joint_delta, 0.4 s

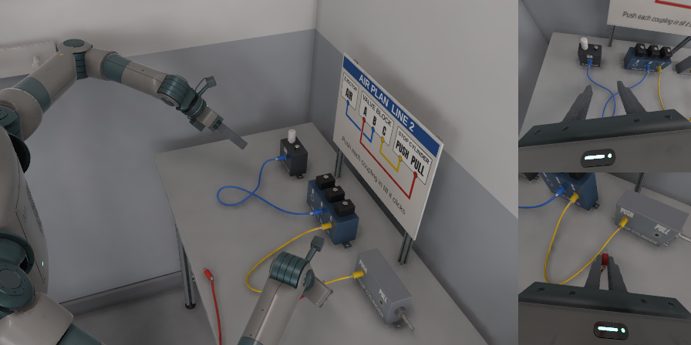R joints 42 29 -38 100 -133 79 19, 719 -143 82, 46 35 -82, 43 -89 -14, 14. L joints 81 66 -86 118 -128 60 73, 679 357 202, 66 -7 -75, 13 -97 21, 60. Torso joints 786. Base. Camera 299 -847 1118, 27 72 -64, 94 -34 1

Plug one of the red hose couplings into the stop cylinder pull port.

R503489534422409484620486 B500500500
